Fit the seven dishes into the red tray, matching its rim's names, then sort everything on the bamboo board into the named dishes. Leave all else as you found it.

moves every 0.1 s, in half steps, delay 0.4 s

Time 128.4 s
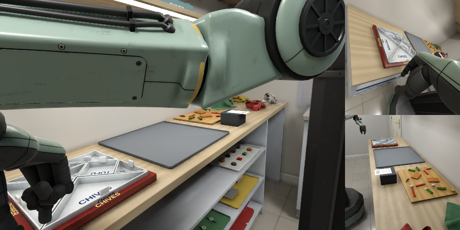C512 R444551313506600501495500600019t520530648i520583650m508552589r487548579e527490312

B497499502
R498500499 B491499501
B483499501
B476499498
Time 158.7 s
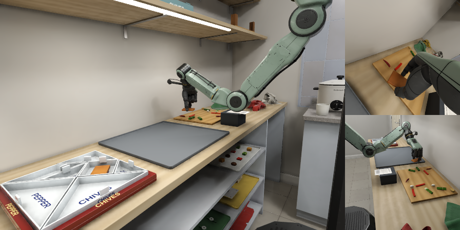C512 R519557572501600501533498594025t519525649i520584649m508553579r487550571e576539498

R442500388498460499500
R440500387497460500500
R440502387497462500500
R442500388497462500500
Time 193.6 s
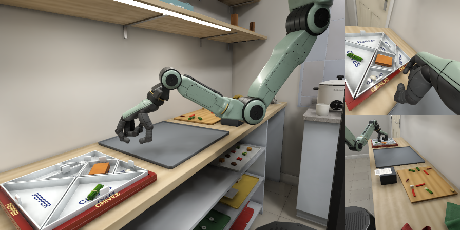C512 R461560427495599485404500527020t522529629i523584631m508552589r487548579e570541450

R549500618505506496500
R548500620506508495500
R547498617508508496500
R547498617507508497500
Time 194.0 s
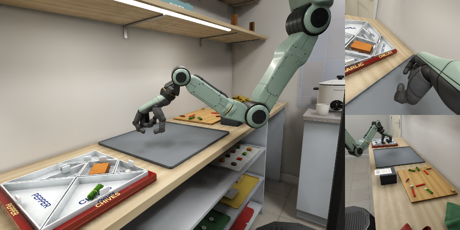C512 R472560453496599489405499533020t522529629i523584631m508552589r487548579e579547459

R549500618507508497500
R547500617506508495500
R547498617506508495500
R547498617507508497500
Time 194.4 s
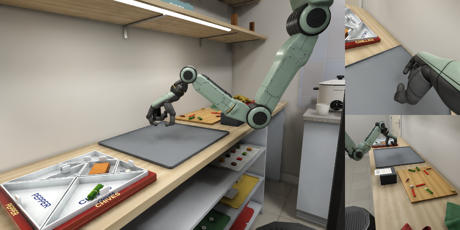C512 R483560479497600493407500537020t522529629i523584631m508552589r487548579e585551468

R547500617507508497500
R547500617507508497500
R547498617505508496500
R547498617506508495500
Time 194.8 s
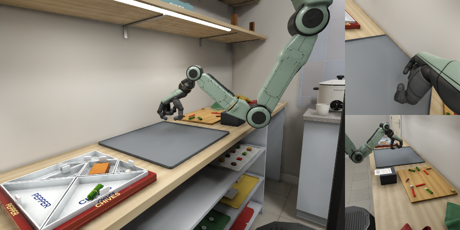C512 R493560505499600497410500543020t522529629i523584631m508552589r487548579e590552476

R546498616508508496500
R547498617507508497500
R548498615507508497500
R548498615507508497500
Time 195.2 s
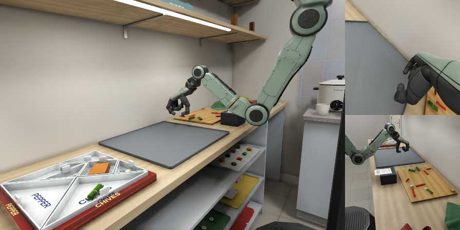C512 R504560531501600501412500548020t522529629i523584631m508552589r487548579e593552485

R547500614505508496500
R546498616505508496500
R547498617508508496500
R547498617508508496500
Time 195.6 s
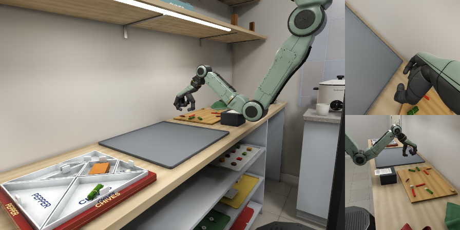C512 R515559558503600505415500553020t522529629i523584631m508552589r487548579e594549495

R546498616507508497500
R546498616507508497500
R546498616507508497500
R546498616507508497500
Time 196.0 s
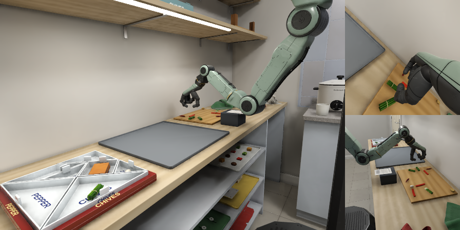C512 R526559584507599508418501558020t522529629i523584631m508552589r487548579e595544507

R547498614508506496500
R545498613508506496500
R542496610507508497500
R541496605507508497500
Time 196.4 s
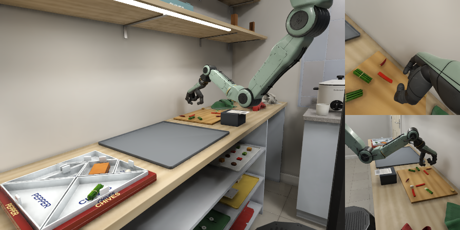C512 R536559610510599511422501563020t522529629i523584631m508552589r487548579e596536520

R536498591507506497500
R531498578507504497500
R525498572507504497500
R521498564506504499500
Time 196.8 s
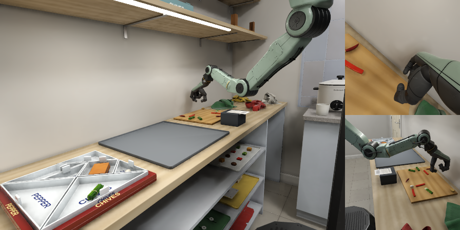C512 R547559635514598514425501567020t522529629i523584631m508552589r487548579e598524535

R517498552504504498500
R509498529
hold
hold
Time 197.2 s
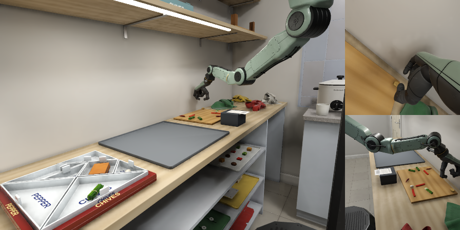C512 R555559654517597516428501570020t522529629i523584631m508552589r487548579e599509547

R494500501502500501500
hold
hold
R496500499i500502499
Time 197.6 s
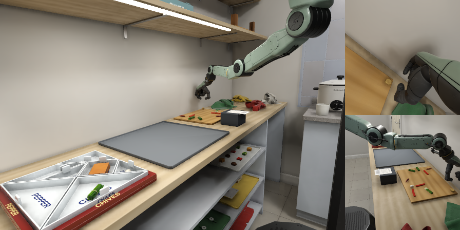C512 R558558661518597517429501571020t522529629i523583631m508552589r487548579e599499552

R496508499e497508500
R496524499e497522500
R494544498i499503500e496530502
R493554500e496530502
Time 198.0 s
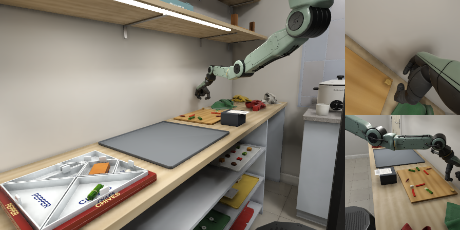C512 R558558661517597517429500571020t522529629i523583631m508552589r487548579e600500552

R493546500e496530502
R493540500e495530504
R493534500e495532504
R494524498i499502501e493522503
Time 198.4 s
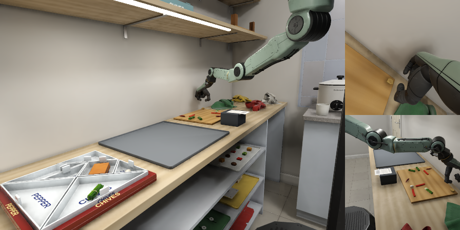C512 R558563661517597518429499571020t522529629i523584630m508552589r487548579e600505552

Re493502503
hold
hold
hold
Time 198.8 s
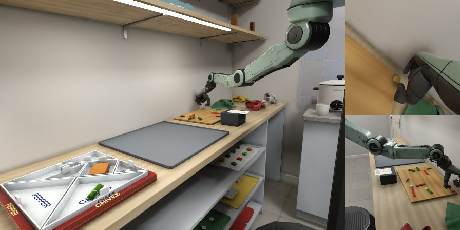C512 R558572661516597518429498571020t522529629i523584630m508552589r487548579e600515551

R493506500
R491514499497506498500
R491524499495510497500
R491530499498508496500
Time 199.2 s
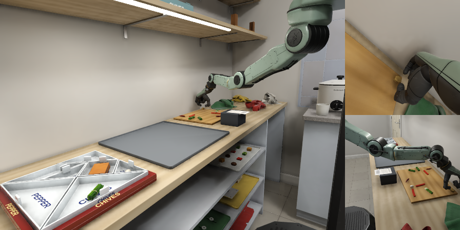C512 R558573661516597518429499571020t522529629i522584631m508552589r487548579e600516551

R493530500
R493522500
hold
hold
